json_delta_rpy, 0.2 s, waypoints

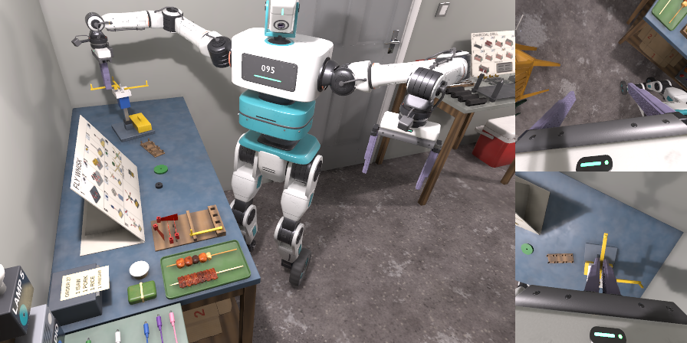R 200 -722 243, 2 -1 -100, -49 -87 -1, 7. L 351 472 325, 0 0 -100, 0 -100 0, 128. Base. Camera 1170 453 871, -72 -33 -60, -45 89 5

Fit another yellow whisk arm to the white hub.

{"right": {"position": {"x": -0.1, "y": 0.0, "z": -9.0}, "rotation": {"roll": -0.2, "pitch": -0.4, "yaw": 0.0}, "grip": 0.00}, "left": {"position": {"x": -0.1, "y": 0.1, "z": 0.1}}}
